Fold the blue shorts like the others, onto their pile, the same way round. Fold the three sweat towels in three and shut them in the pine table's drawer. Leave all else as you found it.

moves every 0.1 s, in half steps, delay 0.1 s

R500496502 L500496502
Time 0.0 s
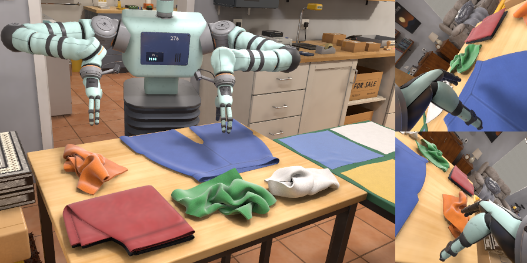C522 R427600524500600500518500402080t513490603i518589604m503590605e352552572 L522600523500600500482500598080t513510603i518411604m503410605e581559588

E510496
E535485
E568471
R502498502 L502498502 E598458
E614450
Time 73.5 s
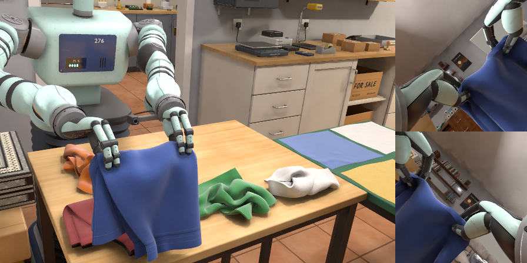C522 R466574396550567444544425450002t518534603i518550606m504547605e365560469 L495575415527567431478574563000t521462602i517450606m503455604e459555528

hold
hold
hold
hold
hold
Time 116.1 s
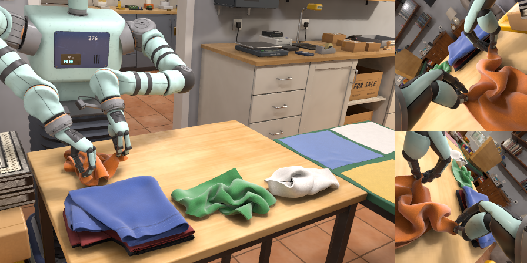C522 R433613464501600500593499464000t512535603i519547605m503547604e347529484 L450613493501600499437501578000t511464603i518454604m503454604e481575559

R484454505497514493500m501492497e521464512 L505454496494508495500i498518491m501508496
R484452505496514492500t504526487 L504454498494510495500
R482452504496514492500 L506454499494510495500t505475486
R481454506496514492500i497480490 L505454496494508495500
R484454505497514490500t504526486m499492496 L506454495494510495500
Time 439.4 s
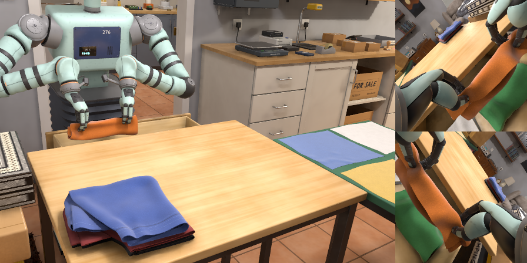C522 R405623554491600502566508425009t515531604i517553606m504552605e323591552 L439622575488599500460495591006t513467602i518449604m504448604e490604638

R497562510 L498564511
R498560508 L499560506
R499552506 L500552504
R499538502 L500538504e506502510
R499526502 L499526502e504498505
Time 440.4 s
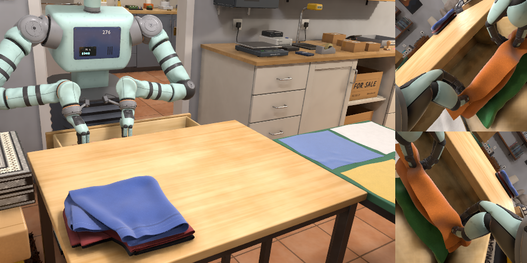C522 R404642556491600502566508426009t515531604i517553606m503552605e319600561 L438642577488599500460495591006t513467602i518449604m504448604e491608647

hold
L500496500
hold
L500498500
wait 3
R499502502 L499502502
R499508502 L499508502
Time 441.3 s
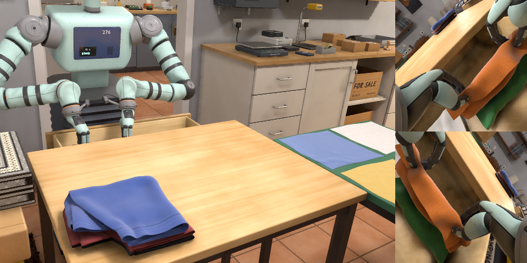C522 R404642556491600502566508426009t515531604i517553606m503552605e319600561 L438642577488599500460495591006t513467602i518449604m504448604e491608647

R499514502 L501512503
R500516500 L501516503
R501516498 L502518501
R502514497 L502516497
R504512493 L505512491
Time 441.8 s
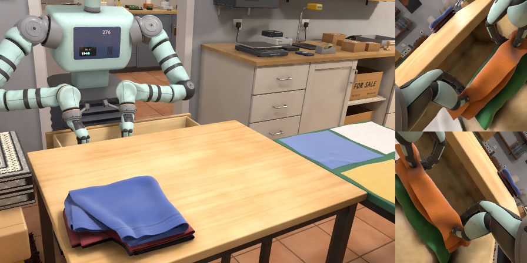C522 R404646556491600502566508426009t515531604i517553606m503552605e319601562 L438646577488599500460495591006t513467602i518449604m504448604e490609647

R505512487 L505510487
R506512485 L506512485
R505512487 L505512487
R502512492 L504512493
R500512496 L501512498
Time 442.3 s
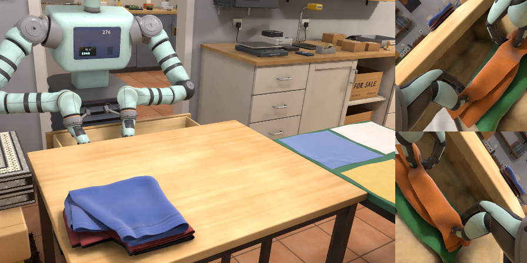C522 R406650553491600503566508426009t515531604i517553606m503552605e320602562 L440650573488599500460495591006t513467602i518449604m504448604e490609646

R500510500 L500510500
R500508500 L500506500
L500502500500498500500
Le503494495
hold
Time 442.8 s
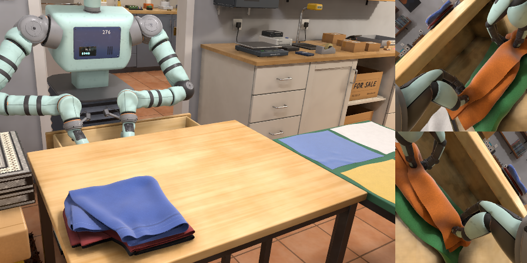C522 R406653552491600502566508426009t515531604i517553606m503552605e320602563 L440653572488599500459495591005t513467602i517449604m504448604e490609646

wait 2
R499498502
R499500502 L501500503
R499502502 L501502503
R499504502t500516493i500486495m500495498 L501504503t501489496i500509497m500504499
R500504500t499508497i501491497m500497499 L499504502t501492497i500507498
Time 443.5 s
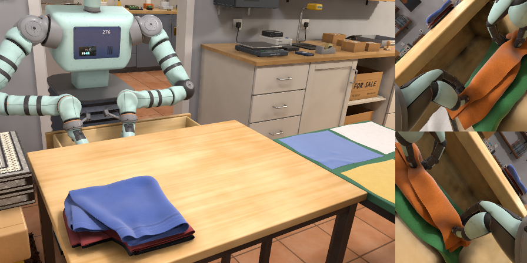C522 R406654552491600502566508426008t515531604i517553606m503552605e320602563 L440654572488599500459495591005t513467602i517449604m504448604e490608646

R500504500t498497500i501499499m500501500 L500502500t501493498i500506498m500503499
R499504502t498494501i501501500m500503501 L502502501t500499500i500502500m500501500
R499504502t497492500i500504500m500505500 Lt500508501i500495500m500496500
Rt497492500i500505500m500506500 L499500502t500511502i500494501m500495501
Ri500505500 L499500502t500511501i500494500
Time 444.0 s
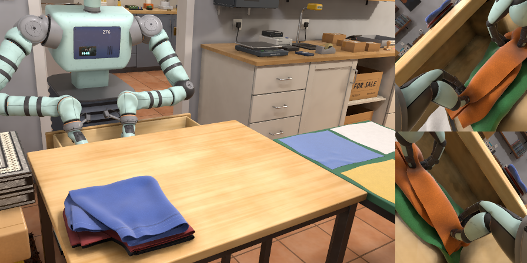C522 R406655552491600502566508426017t514524605i518554605m503554605e320603563 L440655572487599500459495591009t513470603i518448605m504447605e490608646

Ri500504500m501504500 Lt499509501i499495501m499496501
Rt499498500m501502501 Lt499507500
Rt499499500i500503501 Li500499500
Rt499497500i500506501m500504501 Lt499507500i500498500m500494500
Li500499500
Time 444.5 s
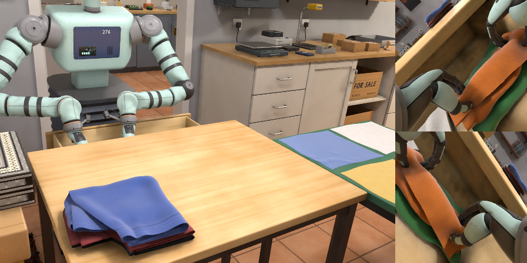C522 R406655552491600502566508426027t512519604i518558605m504559605e320603563 L440655572488599500459495591026t513481604i517441606m503442605e490609646

R499500502t500494500i500508500m500507500 Lt500507500i500496500m500492500
Rm499506500 L500500500t500506500m500493500
Rt501496500i500506500 Lt500504500
Rt501501500 Li500498500
Rt501500500i499506499m500505499 Lt500503500i500495500
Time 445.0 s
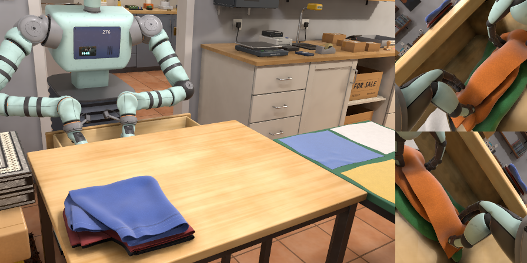C522 R406655552491600502566508426040t512513604i518565605m503566605e320603563 L440655572488599500459495591041t512489604i518437606m503433605e490609646

Lm500501500
Rt501496500i500508499m500507499 L501498503t500505500i500494500m500499500
Rm500505500 Li500497500
Rt500494500i500508500m500507500 Lt500506500i500496500m500496500
Rm500505501 Lt500505500
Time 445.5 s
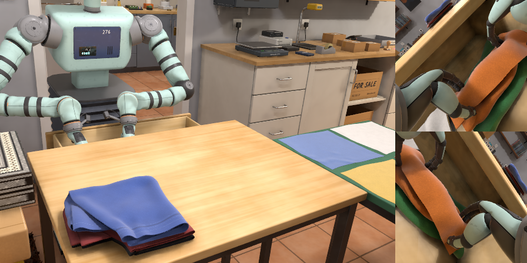C522 R406655552491600502566508426048t513511604i517572604m503572604e320603563 L440655572488599500459495591049t513493604i518431606m503432605e490609646

hold
Ri500501500
Rt500497500i501503500m500503500 Lt500504500i500497500m500496500
hold
Ri501503501 Lt500502500
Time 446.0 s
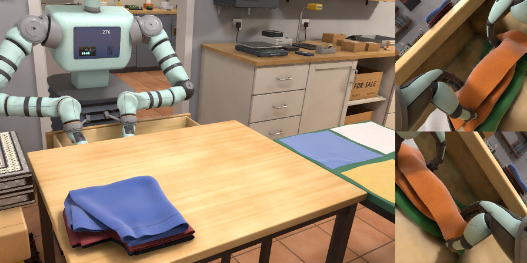C522 R406655552491600502566508426058t513506605i518577605m503577605e320603563 L440655572488599500459495591059t513499604i518427606m503427605e490609646

Ri500501501m500501501
Rm500500501 Lt500497500i500501500m500502500
Ri500499500m500499501 Lt500491501i500504500m500503500
Lt500487500i500507500m500505500
Rm499499500
Ri500499500m499498500 Lt500495500i500504500m500504500
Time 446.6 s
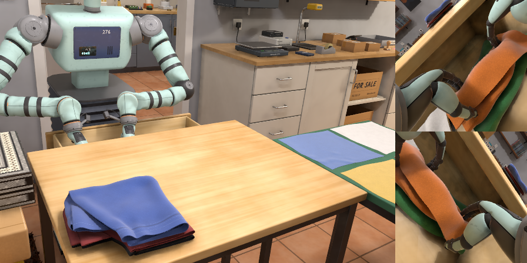C522 R406655552491600502566508426060t512504605i518577606m504577606e320603563 L440655572488599500459495591051t513493605i518430606m503428605e490609646

Lt500497500i500504500m500505500
Rm500498500 Lm500505500
Ri500499500
Ri500498500 Li500502500m500503500
Lm500503500
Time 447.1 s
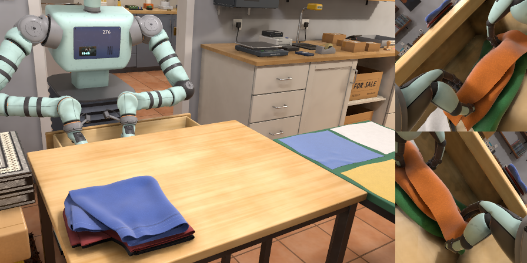C522 R406655552491600502566508426058t512504605i518576605m503575606e320603563 L440655572488599500459495591039t514487605i518435606m503434605e490609646

R499490502m500498500 L499488502
R499476502 L499474502t499499500i500502500
R501460503 L499460502m500502500
R502448501 L501450503
R500446500m500501500 L501446503i500501500
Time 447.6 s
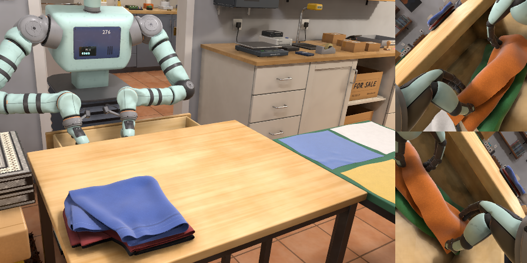C522 R406649552491600502566508426057t512504605i518574605m503574606e320602562 L440649572488599500459495591036t513486605i518437606m503437605e490608646

R499446502 L501446503t500503500i500495500m500495500e508488486
R497448501e503478479 L504448505t500508500i500490500m500489500
R495448497 L510448506t500510500i500489500m500488500
R492450498 L516450512
R490450497 L521450515
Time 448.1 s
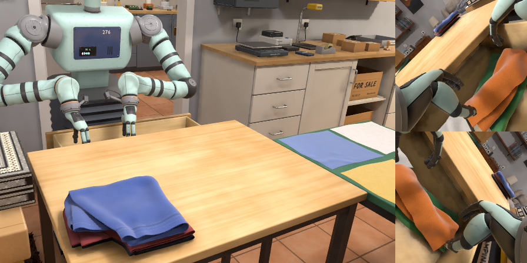C522 R405635551491600502566508426057t512504605i518574605m503575606e320596558 L442635573487599500459495591053t513494605i518428606m503427605e492606643

R489454496 L525454517
R487460495 L525460517
R489468496 L520470514
R491476495 L515476509
R496486500 L509486508
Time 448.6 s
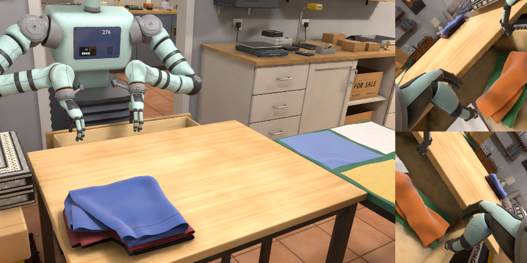C522 R402625549491600502566508426057t512504605i518574605m503575606e317590554 L447625577487599500459495591058t513496605i518426606m503425605e497602646

R499492502
L501496503
hold
Lm500502500
L501500505t500499500m500501500
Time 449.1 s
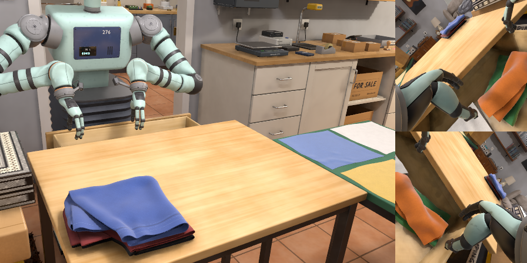C522 R402624549491600502566508426057t512504605i518574605m503575606e317589554 L448624578488599500459495591058t513496605i518426606m503425605e498602646

L506502510501500498500t500493500i500504500m500503500
L511506516504498498500t500498500i500503500m500504500
L518508520505498496500t500497500i500504500m500505500e513492513
L521512524506498494500t500497500i500504500m500505500
L521514524506498494500m500505500
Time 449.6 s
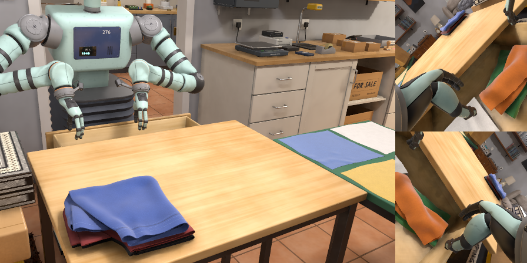C522 R402624549491600502566508426057t512504605i518574605m503575606e317589554 L452626581490599502458494591050t513493605i518430606m503430605e500601648

L521516524505498496500t500497500i500504500m500505500
L524518526505498496500t500496500i500505500m500505500
L525520529508498495500i500505500m500504500
L526520527508498495500t500495500i500506500m500505500
L529522529504496498500t500496500i500506500m500504500
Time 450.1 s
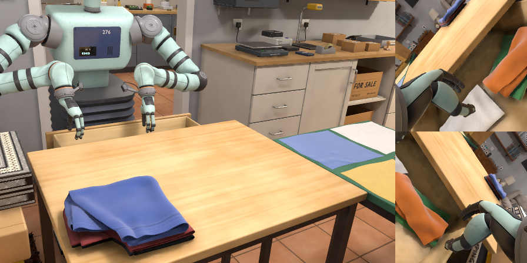C522 R402624549491600502566508426057t512504605i518574605m503575606e317589554 L458632588494600508456490589038t513487605i518437606m503438605e503601656

L532524533501496498500t500494500i500506500m500505500
L536528538503496499500i500505500m500504500
L541532541502494501500t500495500i500505500m500505500
L542534539500494500500t500494500i500504500m500504500
L537536536500496500500t500494500i500505500m500505500
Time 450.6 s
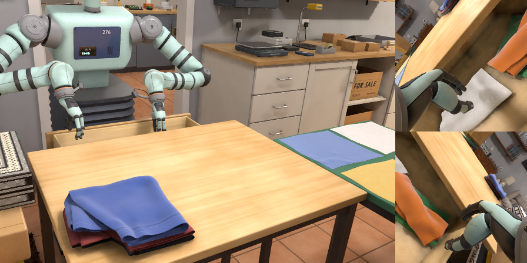C522 R402624549491600502566508426057t512504605i518574605m503575606e317589554 L468640597494599510452489587023t513481605i518445606m503445605e508599669

L529540529502496501500t500494500m500504500
L523544520502496501500t500494500m500503500
L515544514t500494498i500505498m500502499e500500516
L508544510t500497500i500501500m500501500e497504510
L504538505e492508505
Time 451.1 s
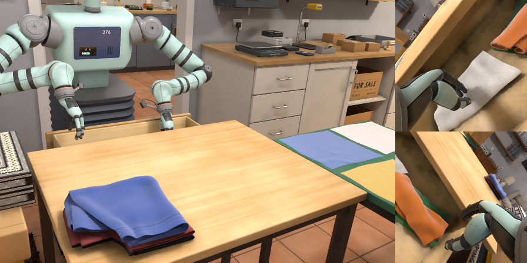C522 R402624549491600502566508426057t512504605i518574605m503575606e317589554 L475652603493599511449488585008t513471604i517451605m503450605e509597680

L501528503e492508502
L501514503e496506500
Le498502499
hold
hold
R499498502 L499500502
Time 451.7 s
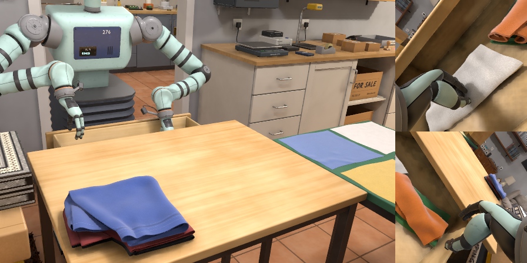C522 R402624549491600502566508426057t512504605i518574605m503575606e317589554 L475658604493599510450488585009t513471605i518450606m503450605e508599681

L499502502i500500499
L500504500
hold
L499500502
hold
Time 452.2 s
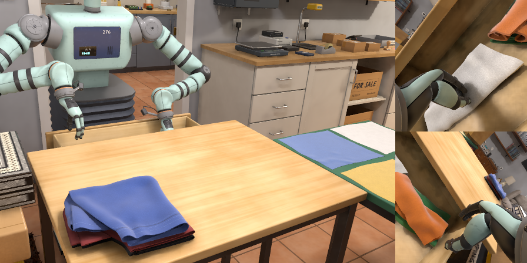C522 R402624549491600502566508426057t512504605i518574605m503575606e317589554 L475659604493599510449488585008t513471605i518450605m503450605e507599681

Lt500500499m500499500
hold
Li501499501
L502500497498498499500t499500500
L504500493497498498500
L505500487495500497500m501498501
L507500483493502496500
L510500483493500496500i500497501
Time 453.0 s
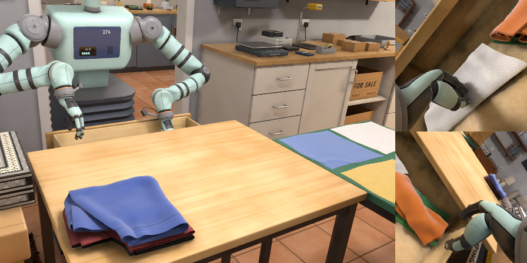C522 R402624549491600502566508426057t512504605i518574605m503575606e317589554 L476659602495600508449490585008t512472604i518451605m504451604e507600680

L511500481493500496500
L511500481493500496500t501500500m500498502
L510500483493500496500i499497501m499498502
L510500483493500496500
L510500483493500496500m499497501
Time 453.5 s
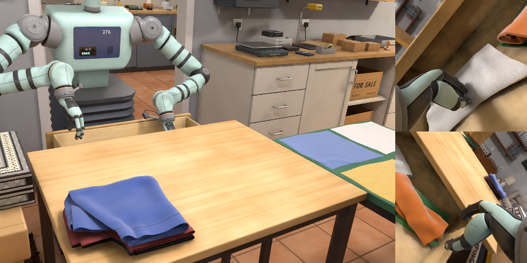C522 R402624549491600502566508426057t512504605i518574605m503575606e317589554 L479659597498600502449497586009t513472604i518450605m504450605e507600679

L511500481493500496500i500497500
L511500481493500496500e501500487
L510500483493500496500e501498487
L510500483493500496500
L510500483493500496500
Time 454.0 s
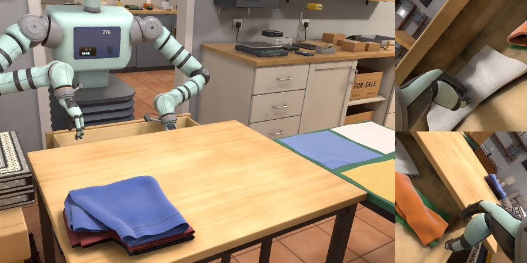C522 R402624549491600502566508426057t512504605i518574605m503575606e317589554 L482659592502600496449504586009t513472604i517449605m503450605e507600676

L510500483493500496500i501498501
L510498483495500497500
L508498486495500497500t500500501i501499501
L506498490495500497500
L505498491
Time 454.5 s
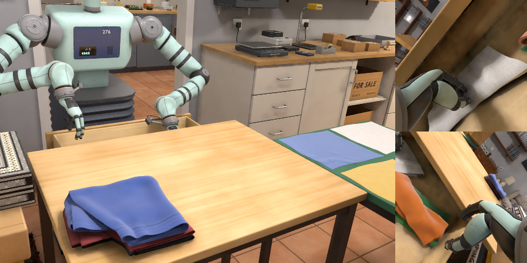C522 R402624549491600502566508426057t512504605i518574605m503575606e317589554 L485659587506599491449510586010t513471604i518448606m503449606e506601675

Lt499500500i499500500m501499500
hold
hold
hold
L499500502498498499500
L500500500498494499500t500501499i501501499m499500500
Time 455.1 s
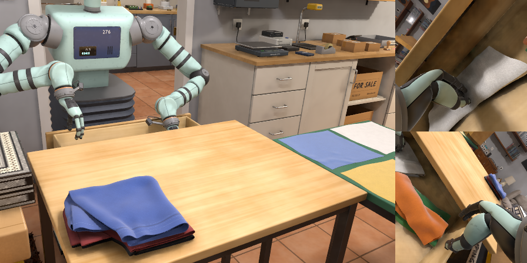C522 R402624549491600502566508426057t512504605i518574605m503575606e317589554 L486659585506599490449512585010t512471605i517449606m504449605e506601674

L500498500500492500500
L501498498499488502500
L501500498500484500500
L498500499500482500500t501498500m500501500
L500498500500484500500t501494498i499503499m500502499
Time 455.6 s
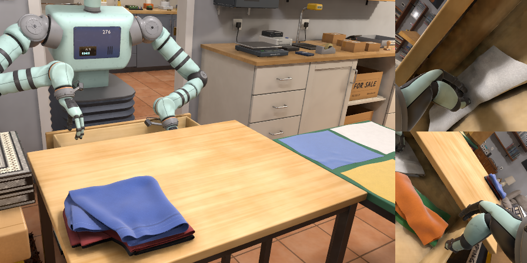C522 R402624549491600502566508426057t512504605i518574605m503575606e317589554 L486659585507599490442512580010t512472604i518450605m503449605e503604674

L501498498500488500500t502490497i499506498m500504498
L501498498498492499500t501491497
L500498500498496499500i500503499
L499498502t500497499m500501500
hold
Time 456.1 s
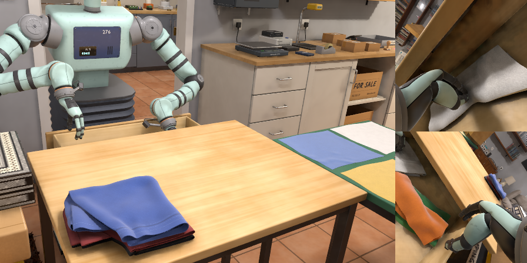C522 R402624549491600502566508426057t512504605i518574605m503575606e317589554 L486659584508599490434512574000t513464602i517455603m503452604e500607673

Lt500499500
R499498502 L499496502t501500500i500500501m501500500
R501502503501500498500 L496484507503500502500t500502501i500498501m500499501e508492498
R501506505502500497500 L491470515505502503500t500507502i500495501m500496501e513488501
R504510509504500493500 L485460517506506506500t500511502i500492501m500494501
R506512510504500493500 L481456517508506507500t500508502i500494501m500496501
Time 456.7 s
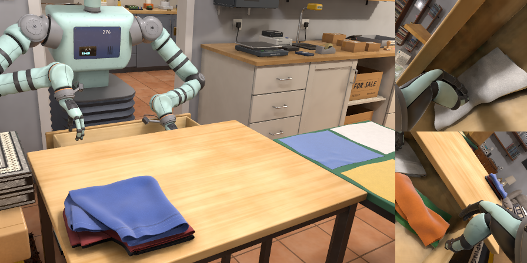C522 R402626550492600504566508426057t512504605i518574605m503575606e317590554 L485655587506600493435509575005t513468603i518452604m503450605e501606673

R507514509 L477458512509508505500t500509501i500493501m500494501
R507514509501500498500 L472464504507512504500t500504500i500497500m500497500
R507514509 L467468501505512503500t500507500i500493500m500493500
R507514509t500501500 L462470498505512503500t500502500i500498500m500498500
R507512511t501500500 L458474496505512503500t500506500i500494500m500494500
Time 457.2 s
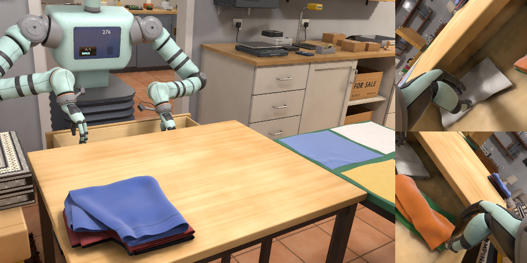C522 R404630552495600505567507426057t512504605i518574605m503575606e317593557 L477646588501600499442502581024t513479604i518442605m503442605e503605672

R507512511t500501500 L455478497505512503500t500502500i500498500m500498500e494504471
R507512509m500499500 L454480496505512503500t500507500i500493500m500493500
R507512509m500500499 L453486493505512503500t500502500i500498500m500498500
R508514510m500499500 L451490489504512505500t500507500i500494500m500494500
R507514509 L451494489502510504500t500502500i500499500m500498500
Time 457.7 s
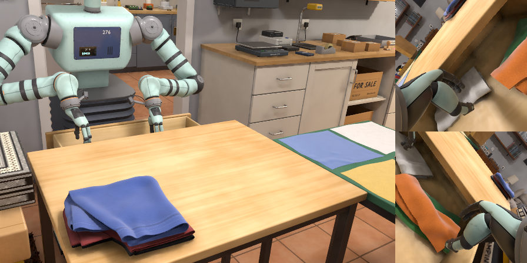C522 R406634554495600506567507426056t513505605i518574605m503574605e319597558 L464641586499600503452496587035t513484604i518436605m503436605e500607665

R508514507i500499500 L450496487502510501500t500506500i500494500m500494500
R508514507i500501500 L449498484502510501500t500502500i500498500m500499500
R508514507i500499500 L448500478502510501500t500505500i500495500m500495500e474506457
R508514507i500501500 L446500473502510501500t500502500i500498500m500499500
R508514507i500499500 L449500472502510501500t500504500i500496500m500496500
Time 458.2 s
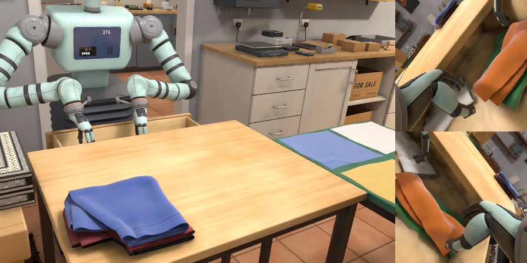C522 R408639556495600505567507426056t513505605i518574605m503574605e321600560 L450641581498600506460494592047t512490604i518431605m503431606e493610655

R506512506 L454502475500508500500t500502500i500498500m500498500
R504508505 L465502481499506502500t500503500i500497500m500497500
R504506505 L473500486499504502500
L487500495i500499500
R501498503 L496498500
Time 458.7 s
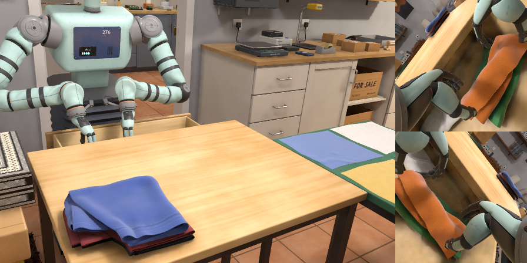C522 R410643556495600506567507426056t513505605i518573605m503574605e322602561 L440642575498600507466493594054t512494604i518427605m503427606e486612647

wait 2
R499498502 L501498503t500502500i500499500m500499500
R499500502 L500500504t500503500i500498500m500497500
R500506504 L497506505t500503500i500497500m500497500
R500512504t500499500i500501500m500501500 L497512505
R498516503 L498518503t500504500i500496500m500496500
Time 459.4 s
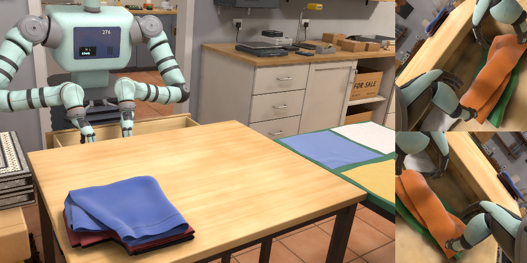C522 R410644557495600505567507426056t513505605i518573605m503574605e322603562 L440643575498600506466493594058t512496604i518425605m503425606e485612647

R498520503 L498524503t500503500i500498500m500497500
R501526503 L498528503t500504500i500497500m500497500e506496501
R500528500 L499528502i500498500m500498500
R499526502 L502526501i500498500
R500522504 L502520501
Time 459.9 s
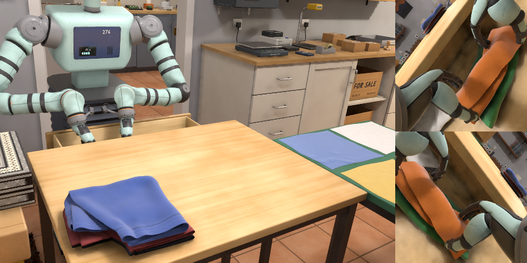C522 R410650557495600505567507426057t513504605i518574606m503574605e322604564 L440651576498600506466493594067t512501604i518421605m503421606e485612648

R501510503 L499510502
hold
hold
Rt500502500i500498500m500498500 Lt500497500i500502500m500502500
Rt500504500 Lt501494501i500503501
Rt500502500i500499500 Lt501487501i500508501m500504500
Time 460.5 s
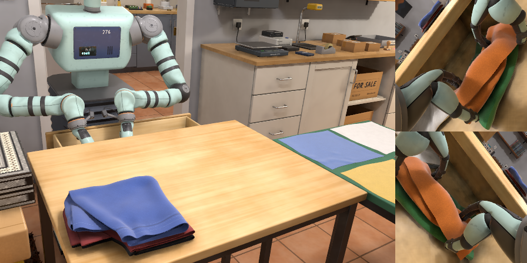C522 R410654557495600505567507426056t513505605i517574605m503574605e322605565 L440654576498600506466493594066t512500605i518421605m503421606e485613648

R499498502t500504500i500498500m500498500 Lt501483500i499511500m500506499
Rt500501500m500497500
Rt500503500m500499500 Lt500488498i500509499m500506499
Rt500507500i500495500m500497500 Li500507499m500507500
Rt500502500i500496500m500497500 Lt500499499i500503499m500504500
